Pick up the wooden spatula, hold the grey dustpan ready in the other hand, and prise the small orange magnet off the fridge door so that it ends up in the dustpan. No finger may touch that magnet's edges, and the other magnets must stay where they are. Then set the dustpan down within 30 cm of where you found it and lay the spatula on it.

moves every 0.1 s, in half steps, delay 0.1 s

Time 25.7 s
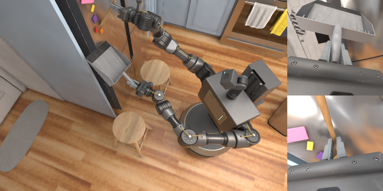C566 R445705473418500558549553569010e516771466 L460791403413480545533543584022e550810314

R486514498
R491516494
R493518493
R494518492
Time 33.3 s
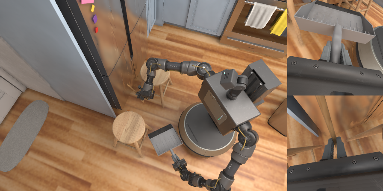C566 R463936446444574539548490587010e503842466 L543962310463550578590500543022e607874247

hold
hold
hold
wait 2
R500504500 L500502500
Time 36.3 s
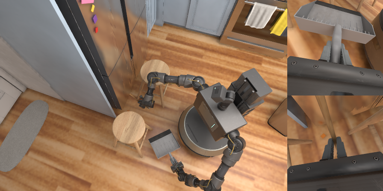C566 R464989447446574540548489587010e503893464 L543999310463550578590500543022e607924248

R500544500e500546500 L500544500e503548500
R500544500e500546500 L501542502e504546499
R500542500e500544500 L500540500e503546498
R500538500e498542501 L500534500e504542495
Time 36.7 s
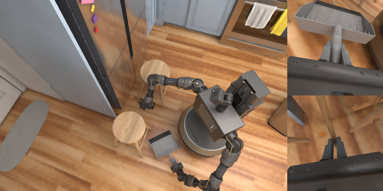C566 R464998447446574540548489587010e503902464 L543999310463550578590500543022e607933248

R500528500e500534503 L500526500e505534494
R500518500e498522501 L500516500e503524498
Le501514502
L500502500
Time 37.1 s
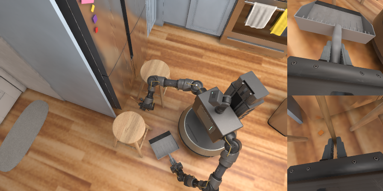C566 R464999447446574539548489587010e502909465 L543999310463550578590500543022e607940247

hold
hold
hold
R482502498503498510500 L496500508
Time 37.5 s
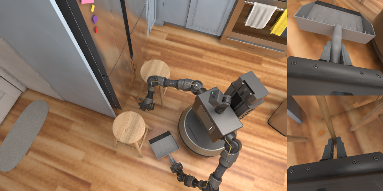C566 R464999447446574539548489587010e502909464 L543999310463550578590500543022e607940247

R461506494505496521500 L492504516500500500500
R441510490508494531500 L489508525
R427512488510492537500 L487510529499502498500
R422512487509492540500 L486512535498502497500
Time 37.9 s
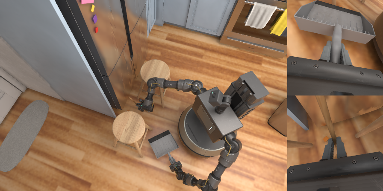C566 R455999445434563541547492588010e502912461 L541999314463551577590500543022e605941249

R422510487507492541500 L481512538496502498500
R423510489509492543500 L482512537497500500500
R425510488510492542500 L485510530497500500500
R427516488508492539500 L489510523499500498500
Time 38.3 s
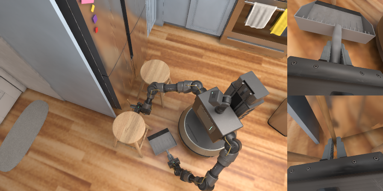C566 R439999443417539541544499590010e502919451 L538999321465555576591500542022e600943254

R434524491507492534500 L492510516
R449536497506496525500e539582445 L496512508
R464544498502498516500e545584460 L499510506
R480538502501498509500e541568475 L500510500501500502500
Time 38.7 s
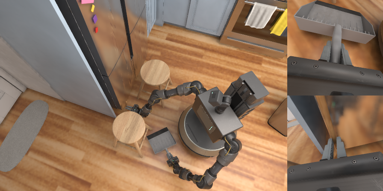C566 R427999442410518539541504591010e507933437 L536999324466557575591499542022e598944257

R493528500e531546485 L500510500
R498520501e523532491 L500510500
R500520500e520528493 L500510500
R502518499e521528495 L500508500
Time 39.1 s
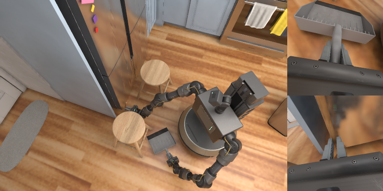C566 R425999442409516538540504592010e514944433 L536999324465557575591500542022e598946259

R502518499e521526495 L500508500
R503520500499500498500e515520494 L500506500
Re509512496
hold
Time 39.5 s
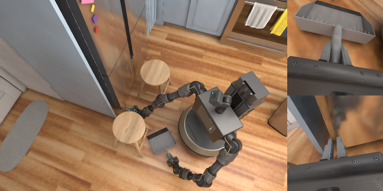C566 R425999443409513539540505592010e517948431 L536999324465555576591500542022e598948260

hold
hold
R507508500
R510498500
R511494502499500491500e468460535 L502500499
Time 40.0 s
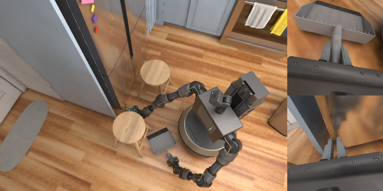C566 R425999442409513539540505592010e516947432 L536999324465555576591500542022e598948260

R508494501498500487500e472460537
R507496500497500485500 L500498500
R508498497496500483500 L500498500497500500500
R509498499496500481500
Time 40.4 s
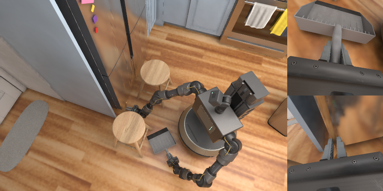C566 R427999442410522538540503592010e511939439 L536999324465555576591500542022e598948260

R512500499498500477500
R516502498496500471500
R520504498494502467500 L500500500
R524506500494502467500
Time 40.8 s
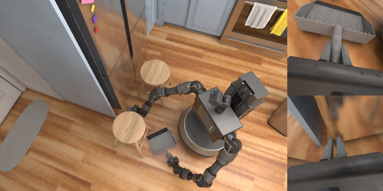C566 R430999442415537538540499592010e506931444 L536999324465556575591500542022e598947260

R530510498495502469500
R536510499495504472500
R542510500495506472500
R546512502496506474500
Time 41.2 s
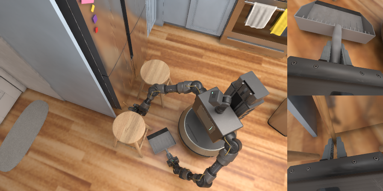C566 R435999441425555537541494591010e504925451 L536999324465556575591500542022e598947260

R544512500495506476500
R547512501495508479500
R549514499495508479500
R552512497497510482500
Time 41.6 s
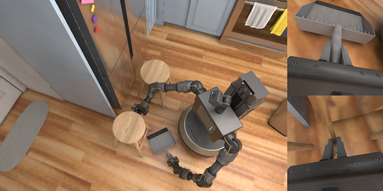C566 R445999441438569538544490589010e505924455 L536999324465556575591500542022e598947260

R554512496498512487500
R559510492499512491500
R562508490498514494500
R566506489499516496500e502514482
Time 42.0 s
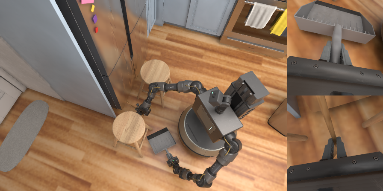C566 R455999440448575540549488586010e505925456 L536999324465556575591500542022e598947260

R565504488500516500500e502516472
R568502485501518502500e506524467
R572502483501520502500e505524459
R568502485500522500500e498512450
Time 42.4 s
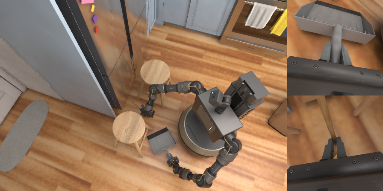C566 R469999438453576545558487581010e506929452 L536999324465556575591500542022e598947259

R566504485497524500500e489492439
R564506486495528496500e486482439
R562508487493530493500e489482451
R559512490490532490500e493486470
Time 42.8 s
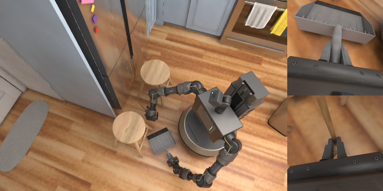C566 R483999435462577551570488570010e504928442 L536999324465556575591500542022e598947259

R555514490489532488500e494488485
R552516490487532485500e495490496
R547518491487530485500e495488503
R547518493485530486500e496490508
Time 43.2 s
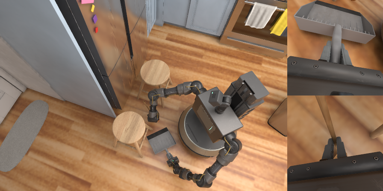C566 R494999432480584551583487555010e503925438 L536999324465556575591500542022e598947259

R546518492486528488500e499496516
R537514493489522488500e502502516
R527510493494516492500
R513506498497508495500
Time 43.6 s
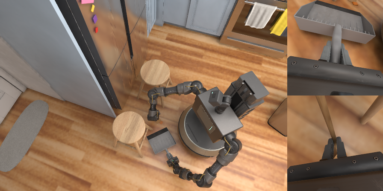C566 R503999431497589545590483540010e503924441 L536999324465556575591500542022e598947259

hold
R501500502500500500500
hold
hold
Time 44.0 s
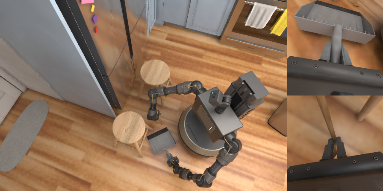C566 R505999430501590543591482536010e503925442 L536999324465556575591500542022e598947260

R507504493497504500500
R514508485493508497500
R519510482492510496500
R516508481492510496500
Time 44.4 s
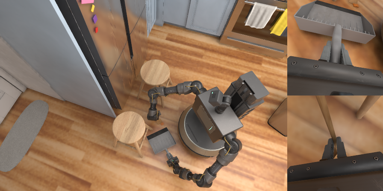C566 R506999429503591541592482534010e503925442 L536999324465556575591500542022e598947260

R514508482493508497500
R514506485495508496500
R515504487496506498500
R513504488496506498500
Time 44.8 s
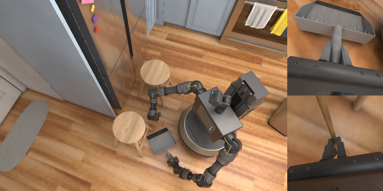C566 R509999425508593537594481530010e504926443 L536999324465556575591500542022e598947260

R512504486496506498500
R511504487496506498500
R512504482496506498500
R513504481494506499500
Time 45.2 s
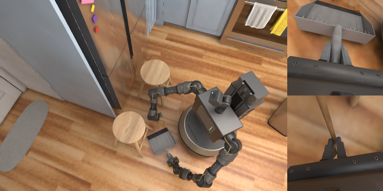C566 R512999424510593535594480526010e504927443 L536999323465556575591500542022e598947259

R510506483494506499500
R507506485
hold
hold
